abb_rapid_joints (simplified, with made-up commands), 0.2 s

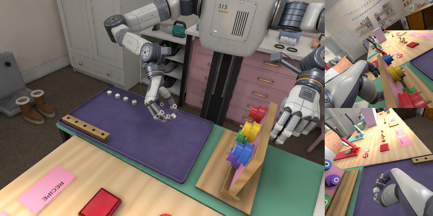R joints 61 48 -73 112 48 -50 109, 565 -64 91, 3 77 -64, 91 -28 -29, 13, tips 15 32 124, 24 60 125, 6 60 125, -10 43 56, -22 42 51. L joints 110 63 -120 119 40 -43 81, 587 237 162, 28 -16 -95, -96 4 -29, 46, tips 15 -16 124, 24 -77 126, 7 -77 125, -10 -40 66, -21 -39 59. Torso joints 645. Base. Camera 1086 122 535, -73 -31 -60, -43 90 6
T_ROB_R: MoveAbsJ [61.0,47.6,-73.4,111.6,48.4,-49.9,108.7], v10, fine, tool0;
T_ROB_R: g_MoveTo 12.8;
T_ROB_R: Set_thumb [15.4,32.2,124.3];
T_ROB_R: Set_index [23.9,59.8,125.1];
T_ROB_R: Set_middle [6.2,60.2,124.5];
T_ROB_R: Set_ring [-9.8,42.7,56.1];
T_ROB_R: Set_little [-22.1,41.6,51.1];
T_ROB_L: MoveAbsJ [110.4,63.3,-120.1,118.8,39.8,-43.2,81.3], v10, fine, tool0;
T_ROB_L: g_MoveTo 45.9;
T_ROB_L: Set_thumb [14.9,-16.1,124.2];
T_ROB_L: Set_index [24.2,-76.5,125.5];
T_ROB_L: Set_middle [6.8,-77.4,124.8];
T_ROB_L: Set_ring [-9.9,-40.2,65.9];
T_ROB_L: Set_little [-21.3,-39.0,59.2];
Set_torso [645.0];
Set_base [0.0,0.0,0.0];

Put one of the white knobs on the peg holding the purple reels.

T_ROB_R: MoveAbsJ [58.2,44.1,-72.0,107.2,47.5,-41.6,112.5], v200, fine, tool0;
T_ROB_R: g_MoveTo 0.0;
T_ROB_R: Set_thumb [16.4,38.8,122.3];
T_ROB_R: Set_index [22.9,55.1,123.6];
T_ROB_R: Set_middle [6.2,58.3,123.8];
T_ROB_R: Set_ring [-9.9,43.0,56.7];
T_ROB_R: Set_little [-21.6,41.0,51.6];
T_ROB_L: MoveAbsJ [110.4,63.3,-120.1,118.8,39.8,-43.2,81.2], v10, fine, tool0;
T_ROB_L: g_MoveTo 46.1;
T_ROB_L: Set_thumb [15.1,-15.4,124.6];
T_ROB_L: Set_index [24.1,-77.1,125.6];
T_ROB_L: Set_middle [6.9,-77.3,124.8];
T_ROB_L: Set_ring [-9.9,-39.8,66.2];
T_ROB_L: Set_little [-21.1,-39.1,58.5];
Set_base [0.0,0.2,0.0];
